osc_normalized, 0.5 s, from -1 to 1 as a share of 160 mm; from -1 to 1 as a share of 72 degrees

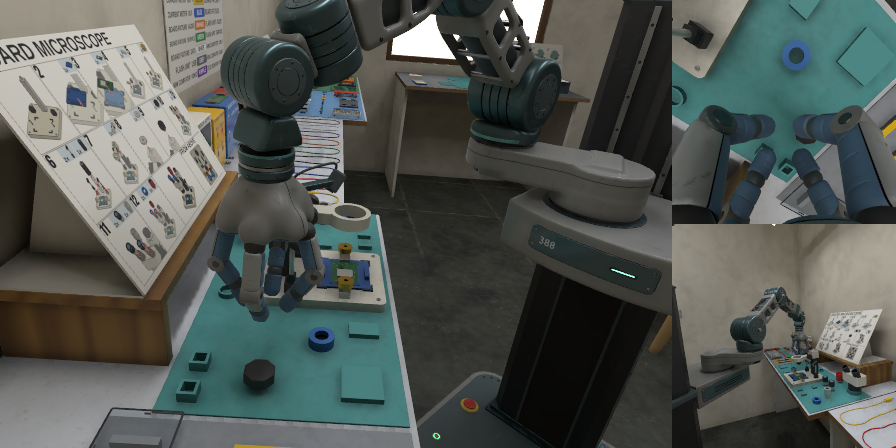R 587 -183 883, 0 0 -100, 78 63 0, 31, tips 0 -25 157, 25 0 157, 0 25 157, -25 0 157. Base. Camera 868 204 1215, -64 -63 -43, -72 69 7

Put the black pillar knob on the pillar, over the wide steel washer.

[0.183, 0.173, -0.264, -0.001, -0.002, 0.115, 0.60, 0.000, 0.000, 0.000, 0.000, 0.000, 0.000, 0.000, 0.000, 0.000, 0.000, 0.000, 0.000, 0.000, 0.000, 0.000]
